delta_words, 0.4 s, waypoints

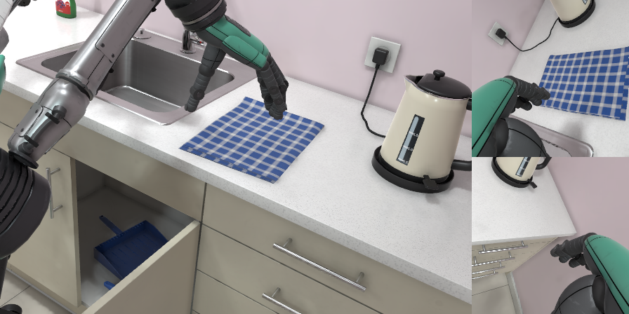R 34 305 654, 0 100 0, 97 0 24, 96, tips 15 -12 123, 21 106 124, 4 106 125, -13 107 122, -28 104 102. L -122 310 1029, 0 100 0, -97 0 -24, 96, tips 15 12 123, 21 -106 124, 4 -106 125, -13 -107 122, -28 -104 102. Camera 1485, 6 51 86, 99 -13 0

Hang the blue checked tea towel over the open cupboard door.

R right 1 down 7 away 14 ccw 2 close 2t500509502i500496501m500497500r500496500l500497502 L right 0
